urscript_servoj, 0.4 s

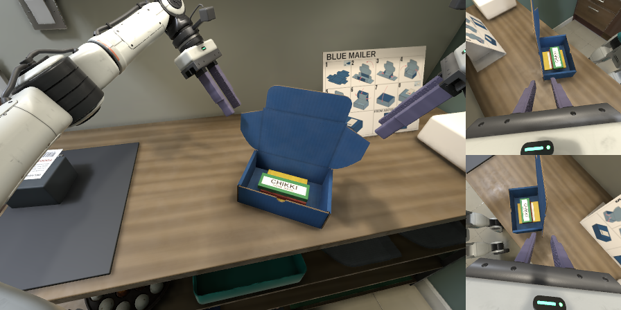R joints 103 31 -85 62 112 -89 -39, 594 -145 229, 7 41 -91, 96 -28 -5, 39. L joints 91 27 -67 34 109 -101 -77, 616 202 196, -5 -61 -79, -100 2 4, 40. Torso joints 355. Base. Head 20 42. Camera 149 29 470, 70 26 -67, 34 -94 0
servoj([1.7985, 0.5431, -1.4846, 1.0761, 1.9604, -1.5486, -0.6807]) # right
rq_move(176) # right
servoj([1.5958, 0.4713, -1.1633, 0.5986, 1.8964, -1.7607, -1.3395]) # left
rq_move(175) # left
set_torso([0.355])
set_base([0.000, 0.000, 0.0000])
set_head([0.3507, 0.7322])

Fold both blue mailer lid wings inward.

servoj([1.7874, 0.5431, -1.4845, 1.0832, 1.9557, -1.5378, -0.6785]) # right
servoj([1.5845, 0.4714, -1.1634, 0.6216, 1.8905, -1.7419, -1.3269]) # left
set_base([0.000, 0.000, 0.0001])
